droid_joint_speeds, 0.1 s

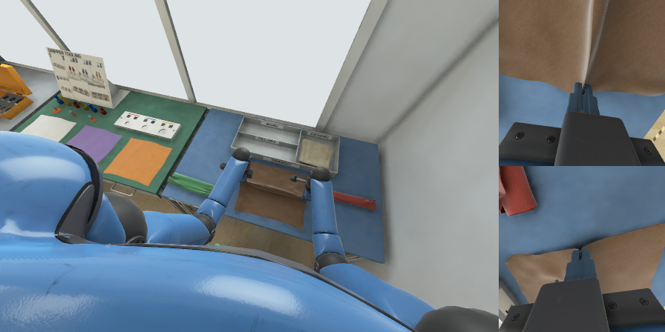R joints -11 10 80 0 -90 100, 489 -140 42, 0 0 -100, -100 0 0, 3. L joints -6 9 82 0 -90 -83, 488 171 43, 1 0 -100, -100 -1 -1, 3. Torso joints 808. Base. Camera 95 20 897, 49 15 -86, 29 -96 0

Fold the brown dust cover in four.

[0.01, -0.06, 0.14, 0.01, 0.00, -0.01, 1.00, 0.00, 0.00, 0.06, 0.00, -0.06, 0.00, 0.98, 0.000, 0.000, 0.000, 0.00]
